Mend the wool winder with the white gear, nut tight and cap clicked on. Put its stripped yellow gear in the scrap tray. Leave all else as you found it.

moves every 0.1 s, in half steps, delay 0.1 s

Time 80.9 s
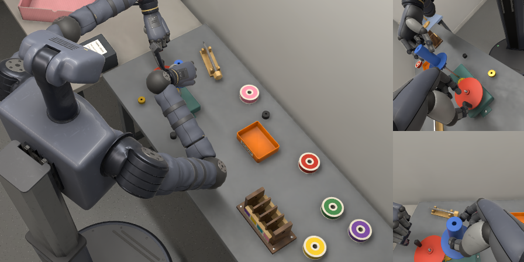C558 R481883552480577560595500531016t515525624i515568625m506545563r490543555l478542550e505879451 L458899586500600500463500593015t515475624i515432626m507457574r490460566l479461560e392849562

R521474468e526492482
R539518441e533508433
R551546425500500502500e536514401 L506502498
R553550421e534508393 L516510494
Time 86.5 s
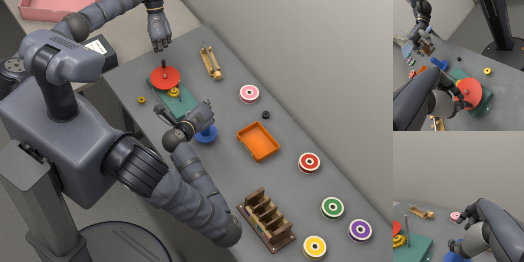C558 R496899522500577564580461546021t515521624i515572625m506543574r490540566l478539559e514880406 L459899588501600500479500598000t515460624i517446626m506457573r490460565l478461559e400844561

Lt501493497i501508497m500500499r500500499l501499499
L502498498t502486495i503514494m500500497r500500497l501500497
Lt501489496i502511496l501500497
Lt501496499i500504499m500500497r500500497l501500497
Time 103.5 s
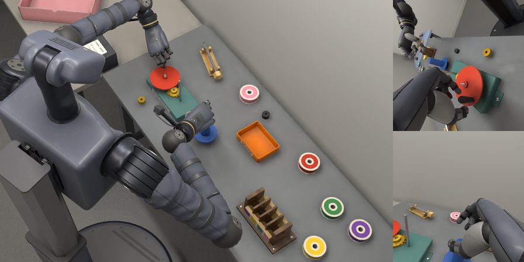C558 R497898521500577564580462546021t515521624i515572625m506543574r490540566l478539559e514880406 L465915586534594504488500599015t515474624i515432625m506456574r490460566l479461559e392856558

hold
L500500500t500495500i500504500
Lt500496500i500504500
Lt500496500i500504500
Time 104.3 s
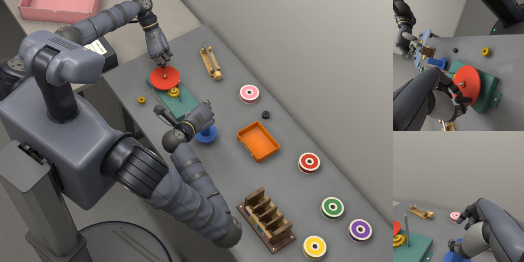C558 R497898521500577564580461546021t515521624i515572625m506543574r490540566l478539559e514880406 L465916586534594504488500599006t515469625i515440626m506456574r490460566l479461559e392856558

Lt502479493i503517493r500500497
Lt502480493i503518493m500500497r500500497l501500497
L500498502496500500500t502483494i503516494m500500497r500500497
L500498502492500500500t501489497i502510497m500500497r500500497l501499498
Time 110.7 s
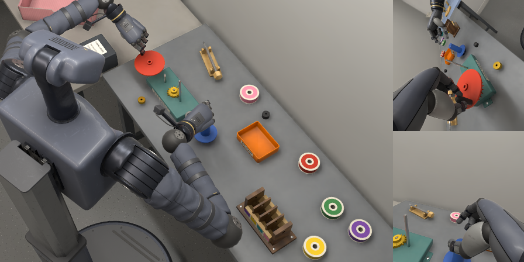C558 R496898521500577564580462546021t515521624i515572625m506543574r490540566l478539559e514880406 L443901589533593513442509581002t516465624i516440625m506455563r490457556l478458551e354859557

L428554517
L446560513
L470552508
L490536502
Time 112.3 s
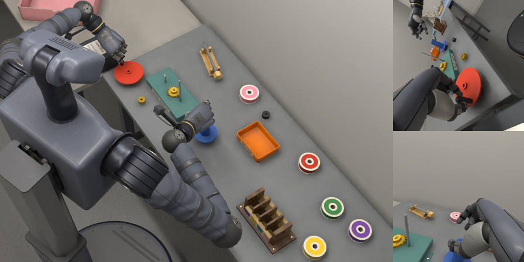C558 R496898521500577564580461546021t515521624i515572625m506543574r490540566l478539559e514880406 L425922595533593513442510581005t516467625i516439626m506455563r490457556l478458551e349863552

Lt500504500i499496500
Lt500508500i500492500m500501505r500500503l501502502
Lt499507500i500494500m500501504r500501504l500501503
Lt499504500m500501507r500502507l501502506
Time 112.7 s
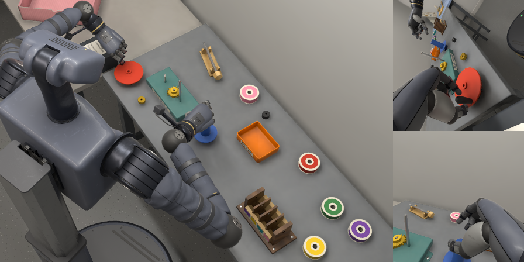C558 R497898521500577564580461546021t515521624i515572625m506543574r490540566l478539559e514880406 L425922596533593513442510581014t516473625i515432626m507456565r490458558l478459552e350863552

Lm500500504r500501504l500501503
R500492500498500500500 Lm500499504r500499503
R498482504496498498500 Lm500500502r500500502l500500502
R488476520488494492500 Lm500500502r500500502
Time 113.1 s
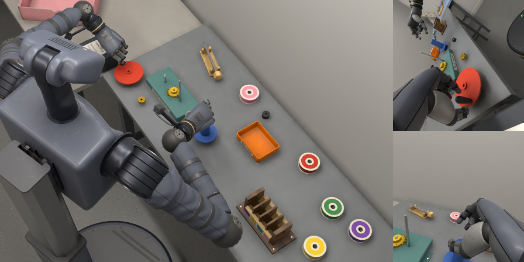C558 R496897521500577564580462547021t515521624i515572625m506543574r490540566l478539559e514880407 L425922595533593513442510581017t515476625i515430626m507456571r490458563l478461556e350863552

R475478540476490486500 Lm500500502
R461488561464486481500 Lm500500502r500501501l501500502
R451500579456482477500e488496642 Lr500501501
R447504585454480475500e480484650 Lm500500501
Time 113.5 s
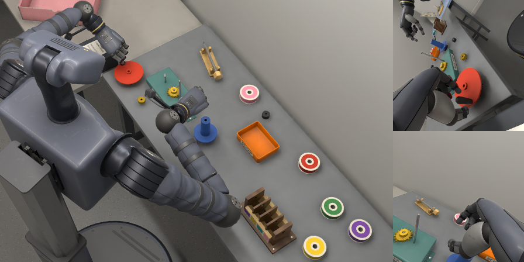C558 R490894530504588547571464561021t515521624i515572625m506543574r490540566l478539559e514881422 L425922595533593513442509581017t515476625i515430626m507456573r490459565l479461559e350863552

R445504585454480475500e468476645 Lr500500501
R445504583456480475500e456466639
R445506581456482475500e446458631
R449514573456482475500e440454617
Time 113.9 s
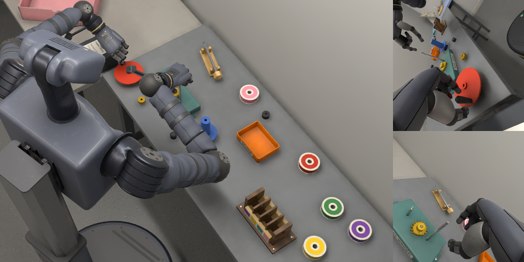C558 R479896548518597516554477581021t515521624i515572625m506543574r490540566l478539559e507876455 L425922596533593513442509581017t515476625i515430626m507456574r490460566l479461560e350863552

R455524565456480475500e442448601
R467542549464484481500e457446577
R479556532474488488500e471454554
R492550516484492492500e484472530
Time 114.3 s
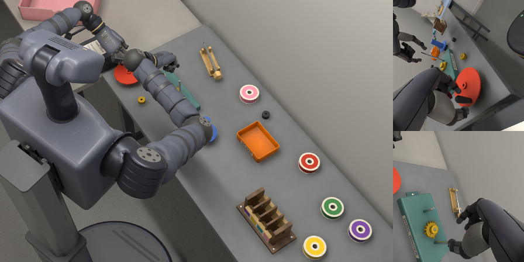C558 R470905561535593488540497592021t515521624i515572625m506543574r490540566l478539559e494862480 L424923596533593513442510581017t515476625i515430626m507456574r490460566l479461560e350863552

R500534504492496496500e492486514
R502518500e500494504
R500506500500500500500
hold
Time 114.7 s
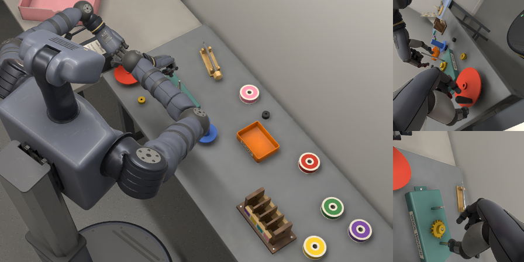C558 R470910561537592485538500592021t515521624i515572625m506543574r490540566l478539559e493860482 L425923596533593513442510581017t515476625i515430626m507456574r490460566l479461560e350863552

hold
R504510500
R508524502
R512540504
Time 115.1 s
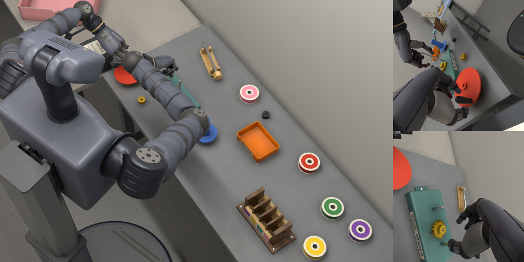C558 R470911561537592485538500592021t515521624i515572625m506543574r490540566l478539559e493860482 L425922596533593513442510581017t515476625i515430626m507456574r490460566l479461560e350863552

R514550506
R514548504
R510540502
R508528500
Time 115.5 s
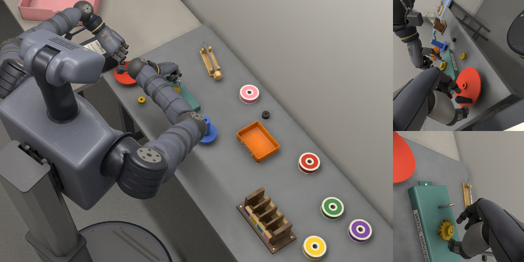C558 R473921562537592484538500592021t515521624i515572625m506543574r490540566l478539559e491863480 L425922596533593513442510581017t515476625i515430626m507456574r490460566l479461560e350863552

R506520498t500504500i500497500
R504512498i500496500
Rt500504500i500496500
Rt500503500i500496500
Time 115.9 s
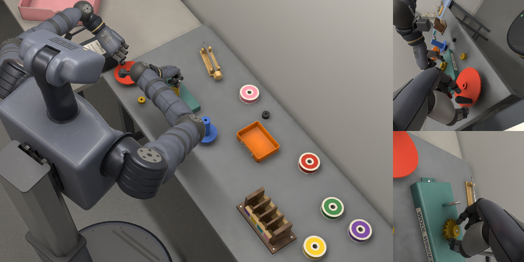C558 R474925562537592485538500592017t515525624i515569625m506543574r490540566l478539559e490865479 L425922596533593513442510581017t515476625i515430626m507456574r490460566l479461560e350863552

Rt500503500i500496500
Rt500503500i500496500
Rt500503500i500496500
Rt500503500i500501500
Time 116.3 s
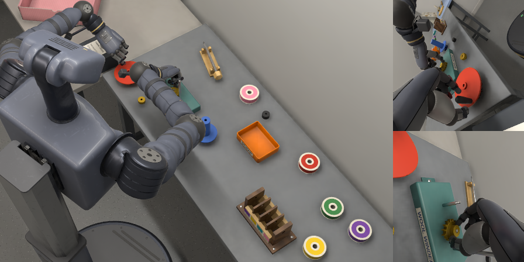C558 R474925562537592485538500592012t515528624i515566625m506543574r490540566l478539559e490865479 L425922596533593513442510581017t515476625i515430626m507456574r490460566l479461560e350863552

Rt500499500i500499500
Rt500505499i501492498m500500499r500500499
Rt501511497i502486496m500500497r500500497l501500497
R500498500t502516495i503482494
R500486500m500500497r500500497
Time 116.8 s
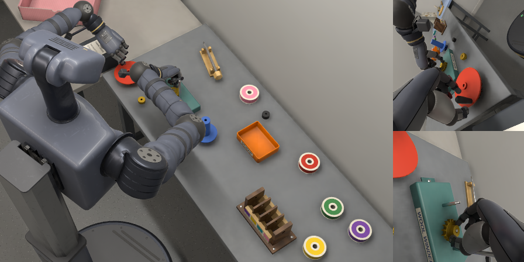C558 R474925563537592485538500592010t515529624i515565625m506544573r490540565l479539559e490865479 L425923596533593513442510581017t515476625i515430626m507456574r490460566l479461560e350863552

R500472500m500500497r500500497l501500498
R508458502t501515496i502484495m500500497l501500498
R520450508m500500497r500500497l500500498e524474506
R546446521m500500497l500500498e536456513
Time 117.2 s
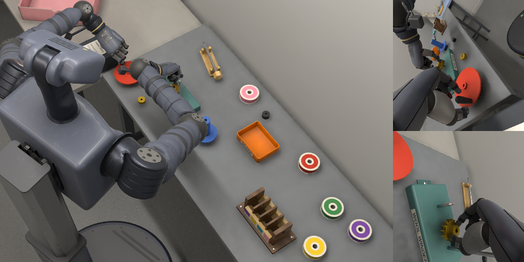C558 R475920563537592485538500592008t515530624i516563625m506544569r490540561l479539555e492863480 L425922596533593513442510581017t515476625i515430626m507456574r490460566l479461560e350863552

R570446527t502516495i502485495m500500497r500501497l500500498e544446511
R586456509e556460491
R592472482500498500500m500500497r500501498l500501498e571480465
R589492451e577498443
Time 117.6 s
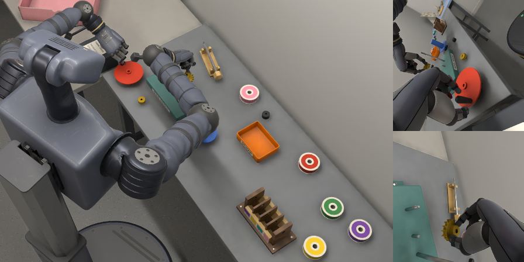C558 R489909567537592485538500592008t515530624i515563625m507544566r490541558l479539553e501854481 L424923596533593513442510581017t515476625i515430626m507456574r490460566l479461560e350863552

R581508433
R575518425500498500500m500501499r499501499l500501499
R573518423
R573518423500498500500
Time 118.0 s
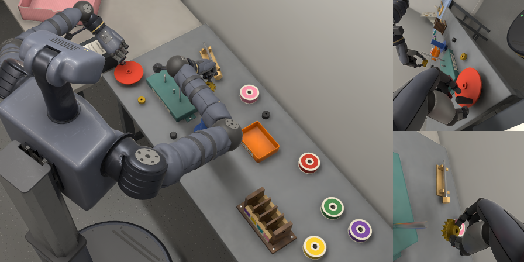C558 R507909554537592486536500593008t515530624i515563625m507544563r490541557l478541551e518855466 L425922595533593513442510581017t515476625i515430626m507456574r490460566l479461560e350863552

R573520423r500502499l500501500
R575518421
R573518421500498500500
R573518421
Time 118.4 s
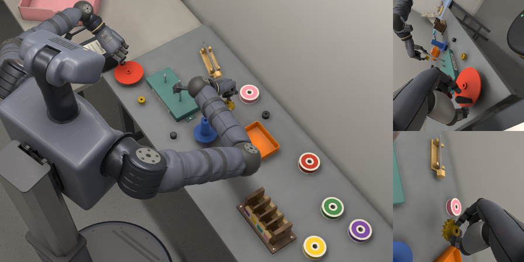C558 R525914534537592486535500594009t515530624i515563625m507545563r490543556l478542551e531855442 L425922596533593513442510581017t515476625i515430626m507456574r490460566l479461560e350863552

R571520423e531482415
R567518427500498500500e525478422
R559514435e517482428
R543512451e511486450
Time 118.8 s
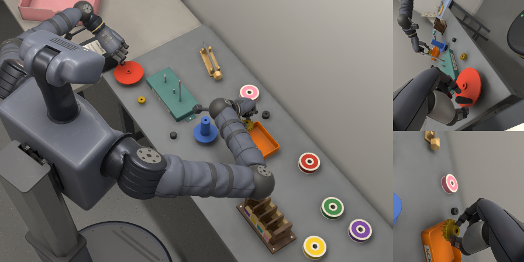C558 R539917520538592487534499594009t515530624i515563625m507545563r490543556l478542551e536852428 L425922595533593513442510581017t515476625i515430626m507456574r490460566l479461560e350863552

R526508470
R512502488
hold
hold
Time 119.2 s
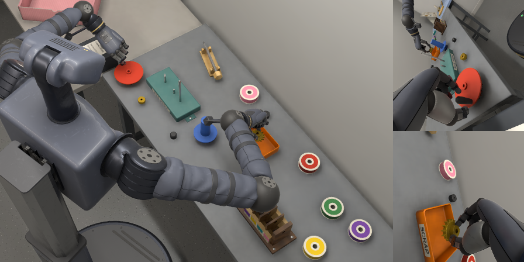C558 R546919512538592487534499594009t515530624i515563625m507545563r490543556l478542551e537850420 L425922595533593513442510581017t515476625i515430626m507456574r490460566l479461560e350863552

hold
R502508500
R504518500
R502530500
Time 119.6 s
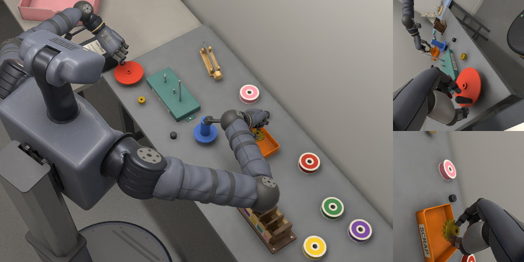C558 R546920512538592487534499594009t515530624i515563625m507545563r490543556l478542551e537851420 L425922595533593513442510581017t515476625i515430626m507456574r490460566l479461560e349863552

R502540500
R500538498
R500526500
R498520500
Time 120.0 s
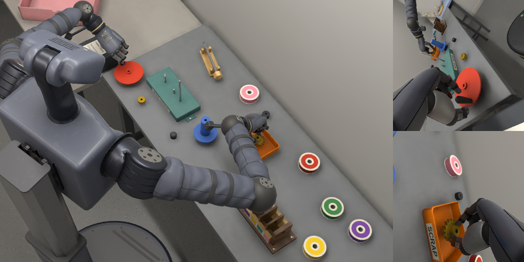C558 R546927512538592487534500594009t515530624i515563625m507545563r490543556l478542551e536854421 L425922596533593513442510581017t515476625i515430626m507456574r490460566l479461560e349863552

R500514500
R500508500
Rt501513496i502489497
Rt500504499i500496499
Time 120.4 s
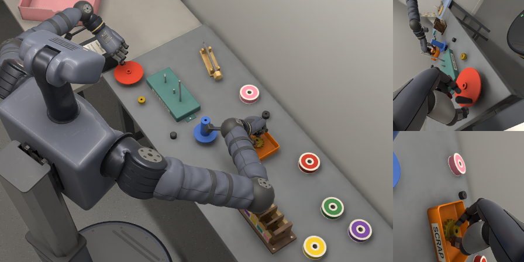C558 R546931512538592487534500594009t515530624i515563625m507545563r490543556l478542551e535856422 L425922596533593513442510581017t515476625i515430626m507456574r490460566l479461560e349863552

Rt500499500i500501500
Rt500498500i500502500
Rt500497500i500503500
Rt500496500i500504500
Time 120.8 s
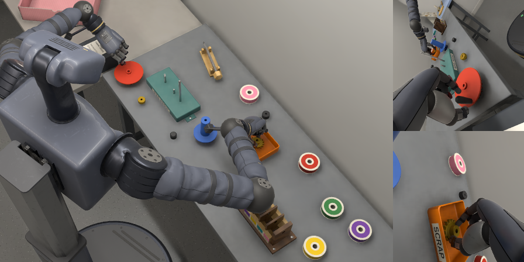C558 R546931512538592487534500594012t515528624i515565625m507545563r490543556l478542551e535856422 L425922596533593513442510581017t515476625i515430626m507456574r490460566l479461560e349863552

Rt500494500i500505500m500499505r500498504l501498503
Ri500504500m500498507l501497504
Ri500503500m500498507r500498507l500499503
R500498498m500500506r500500504l500500502
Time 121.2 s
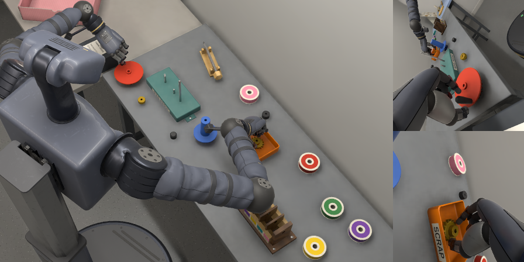C558 R546931512538592487534500594019t515523624i515570625m507543567r490541559l478540553e535856422 L425922596533593513442510581017t515476625i515430626m507456574r490460566l479461560e350863552

R500486498r500500504l500500502
R500470500500502500500m500501503
R500442500500504500500r500500502l500500502
R504418496502506498500r500500502e516464488
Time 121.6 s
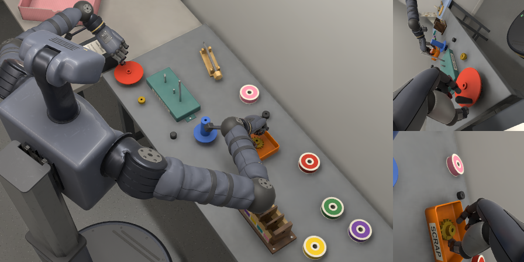C558 R546928512537592487534499594021t515522624i515572625m507543573r490541564l478540556e535855421 L425922596533593513442510581017t515476625i515430626m507456574r490460566l479461560e350863552

R510410480510510490500l501500502e517462468
R521418460520514480500r500499501
R535442437530518470500
R545468419535522463500l500499501
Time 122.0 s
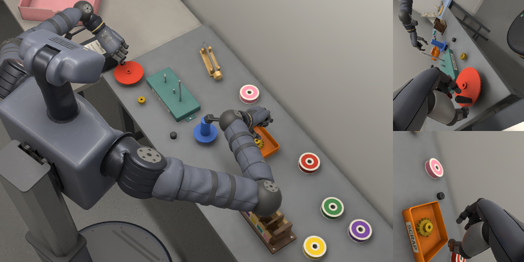C558 R549909508544590491541489591021t515522624i515572625m507543574r490541566l479540558e538848414 L425923596533593513442510581017t515476625i515430626m507456574r490460566l479461560e350863552

R551488411531524462500
R552496409527524466500
R552498407520522470500e489488444
R552498403512522474500e491480452
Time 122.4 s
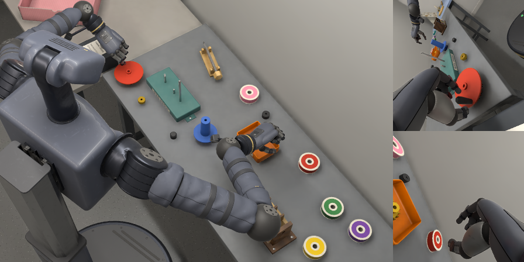C558 R560904490565576501548457577021t515522624i515572625m507543574r490540566l478539559e536847397 L425922595533593513442510581017t515476625i515430626m507456574r490460566l479461560e350863552

R552498399506524478500e491480456
R550498397504524484500e493474460
R546496395500524488500
R544494395498524492500
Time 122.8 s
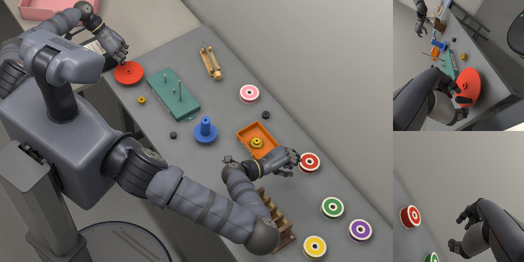C558 R572903467576564494552444564021t515522624i515572625m507543574r490540566l478539559e534842386 L425922595533593513442510581017t515476625i515430626m507456574r490460566l479461560e350863552

R540494393498524496500
R538494393496524500500
R534494391494524504500
R530492390496524508500
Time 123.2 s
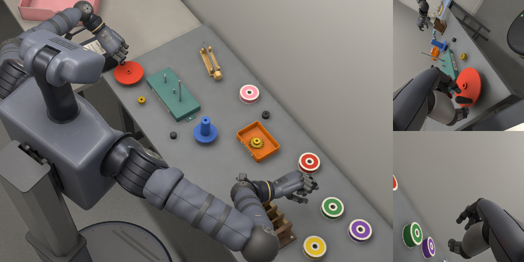C558 R581902443576561480561443555021t515522624i515572625m507543574r490540566l478539559e532833377 L425922596533593513442510581017t515476625i515430626m507456574r490460566l479461560e350863552

R526492392496524512500
R522492394496524518500
R520490394498524524500
R518490396502524530500
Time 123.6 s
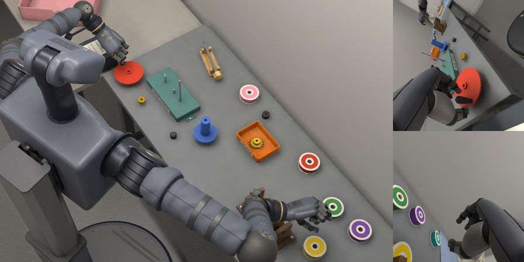C558 R587900415563568463577453543021t515522624i515572625m507543574r490540566l478539559e527817367 L425922596533593513442510581017t515476625i515430626m507456574r490460566l479461560e350863552

R518490396503522538500
R518494398505522546500
R516510406509524550500e470452478
R513532418513526550500e488482492
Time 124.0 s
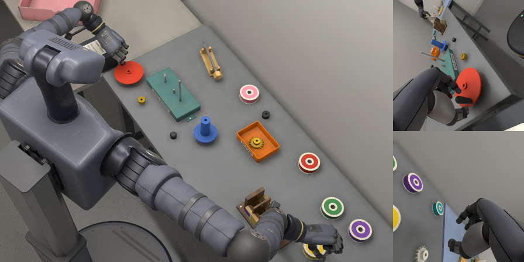C558 R590899395537582457592474529021t515522624i515572625m507543574r490540566l478539559e522804363 L425922595533593513442510581017t515476625i515430626m507456574r490460566l479461560e350863552

R511558446511520536500
R506574472506514520500 L502500500500500502500
R502564490502508510500
R500540498500504502500 L500500500
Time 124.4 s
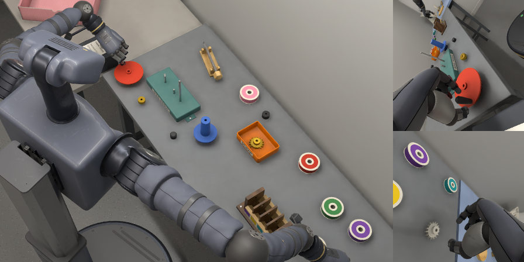C558 R591911382506592460599499514021t515522624i515572625m507543574r490540566l478539559e522806363 L425922595533594513442509581017t515476625i515430626m507456574r490460566l479461560e350863552

R498518500
R496504500500502500500
L498500500
hold
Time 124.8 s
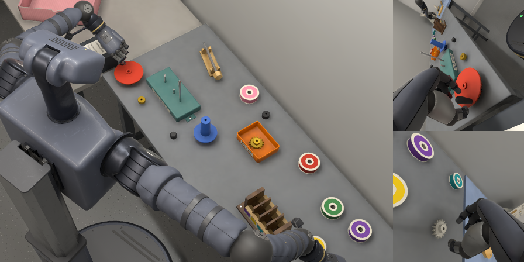C558 R591916382504592460599500512021t515522624i515572625m507543574r490540566l478539559e524810365 L425922595533594513442509581017t515476625i515430626m507456574r490460566l479461560e350863552

R502502500
R506510496500502500500
R510524492500506500500
R516540488500510500500
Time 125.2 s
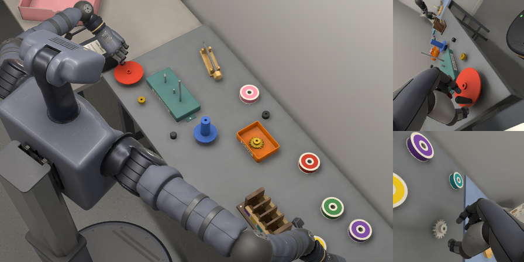C558 R591917381504592460599500511021t515522624i515572625m507543574r490540566l478539559e525811365 L424922595533594513442509581017t515476625i515430626m507456574r490460566l479461560e350863552

R522552484500512500500
R520552484500510498500
R514544488500508498500
R506532492
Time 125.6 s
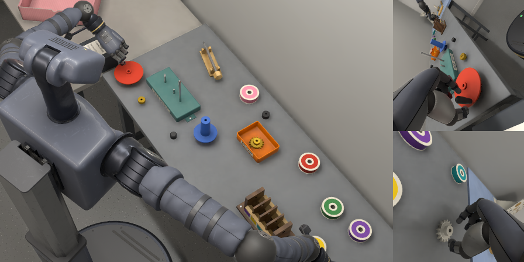C558 R595927378501592460600500503021t515522624i515572625m507543574r490540566l478539559e528820369 L425922595533594513442509581017t515476625i515430626m507456574r490460566l479461560e350863552

R502520494t500503500i500496500
R500510496t500504500
R500504500500502500500t500504500i500495500
Rt500503500i500495500
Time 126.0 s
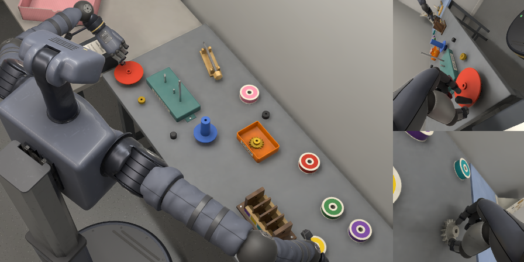C558 R596933377501592460600500501017t515524624i515569625m507543574r490540566l478539559e529824371 L424922595533594513442509581017t515476625i515430626m507456574r490460566l479461560e350863552

Rt500503500i500495500
Rt500503500i500495500
R500498500500498500500t500503500i500495500
Rt500502500i500497499
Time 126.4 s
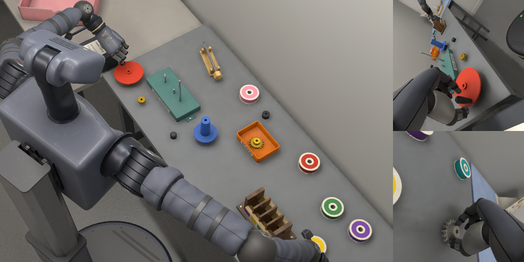C558 R596933377500592460600500500012t515527624i515564626m507543574r490540566l478539559e529824371 L424922595533594513442509581017t515476625i515430626m507456574r490460566l479461560e350863552

Rt501508498i501491497m500500498r500500498l501501499
Rt502515496i503486495m500500497r500500497l501500497
Rt502517495i503484495m500500497r500500497l501500497
R498498500i503484494m500500497r500500497l501500497
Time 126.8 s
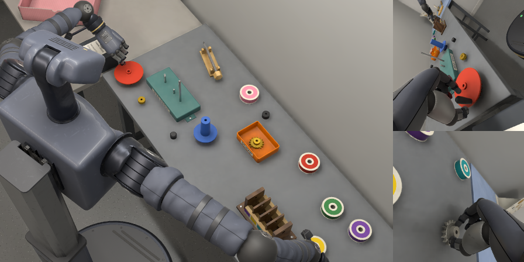C558 R596933377500592460600500501011t515527624i515563625m507544572r490540564l479539558e529824371 L424922595533594513442509581017t515476625i515430626m507456574r490460566l479461560e350863552

R498488500m500500497r500500497
R500470500m500500497r500500497l500500498
R500442500500498500500m500500497r500500497l500500498
R498420506500496500500
